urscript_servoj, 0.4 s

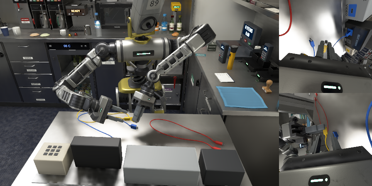R joints 36 51 -30 101 -65 74 -173, 435 -146 95, 1 89 -46, 37 -43 -82, 33. L joints 121 7 -125 105 80 -29 149, 447 -87 80, 37 -44 -82, 53 -63 58, 12. Torso joints 390. Base. Camera 1204 -165 676, -85 11 -52, 13 99 -1
servoj([0.6342, 0.8885, -0.5194, 1.7584, -1.1361, 1.2947, -3.0113]) # right
rq_move(179) # right
servoj([2.1085, 0.1186, -2.1850, 1.8391, 1.3988, -0.5141, 2.5920]) # left
rq_move(228) # left
set_torso([0.390])
set_base([0.000, 0.000, 0.0000])

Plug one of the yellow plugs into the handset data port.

servoj([0.6309, 0.8493, -0.5535, 1.7765, -1.1852, 1.2532, -2.9881]) # right
rq_move(255) # left
